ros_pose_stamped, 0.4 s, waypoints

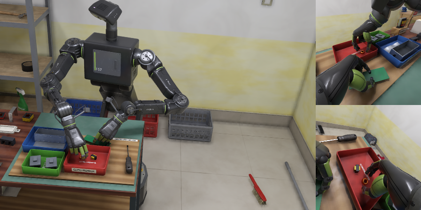R 624 60 43, -9 8 -99, 71 71 -1, 37, tips 15 21 124, 24 73 125, 6 73 125, -10 41 65, -21 39 59. L 484 82 40, -6 -57 -82, -99 11 0, 17, tips 15 -25 124, 15 -70 125, 7 -45 63, -10 -43 56, -22 -42 51. Base. Camera 1926 640 1165, -85 -15 -51, -22 97 7
right_pose: {position: {x: 0.6242, y: 0.0600, z: 0.0434}, orientation: {x: -0.383, y: -0.922, z: -0.017, w: 0.058}}
right_gripper: {position: 0.0375}
right_thumb: {thumb_x: 0.0151, thumb_y: 0.0205, thumb_z: 0.1241}
right_index: {index_x: 0.0240, index_y: 0.0727, index_z: 0.1252}
right_middle: {middle_x: 0.0062, middle_y: 0.0733, middle_z: 0.1250}
right_ring: {ring_x: -0.0098, ring_y: 0.0414, ring_z: 0.0646}
right_little: {little_x: -0.0215, little_y: 0.0393, little_z: 0.0591}
left_pose: {position: {x: 0.4841, y: 0.0824, z: 0.0404}, orientation: {x: 0.638, y: -0.709, z: 0.199, w: 0.223}}
left_gripper: {position: 0.0174}
left_thumb: {thumb_x: 0.0150, thumb_y: -0.0251, thumb_z: 0.1242}
left_index: {index_x: 0.0149, index_y: -0.0701, index_z: 0.1254}
left_middle: {middle_x: 0.0066, middle_y: -0.0450, middle_z: 0.0627}
left_ring: {ring_x: -0.0098, ring_y: -0.0430, ring_z: 0.0560}
left_little: {little_x: -0.0218, little_y: -0.0418, little_z: 0.0505}
base: {forward: 0.0000, left: 0.0000, turn_left: 0.000}

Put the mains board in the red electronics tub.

right_pose: {position: {x: 0.6099, y: 0.0217, z: 0.1044}, orientation: {x: -0.420, y: -0.903, z: -0.055, w: 0.074}}
right_thumb: {thumb_x: 0.0156, thumb_y: 0.0199, thumb_z: 0.1240}
right_index: {index_x: 0.0239, index_y: 0.0732, index_z: 0.1254}
right_middle: {middle_x: 0.0065, middle_y: 0.0736, middle_z: 0.1250}
right_ring: {ring_x: -0.0097, ring_y: 0.0406, ring_z: 0.0662}
right_little: {little_x: -0.0213, little_y: 0.0393, little_z: 0.0591}
left_pose: {position: {x: 0.5323, y: 0.0853, z: 0.0917}, orientation: {x: 0.668, y: -0.681, z: 0.209, w: 0.215}}
left_gripper: {position: 0.0023}
left_thumb: {thumb_x: 0.0180, thumb_y: -0.0381, thumb_z: 0.1212}
left_index: {index_x: 0.0169, index_y: -0.0581, index_z: 0.1224}
left_middle: {middle_x: 0.0066, middle_y: -0.0450, middle_z: 0.0626}
left_ring: {ring_x: -0.0100, ring_y: -0.0424, ring_z: 0.0557}
left_little: {little_x: -0.0215, little_y: -0.0418, little_z: 0.0505}
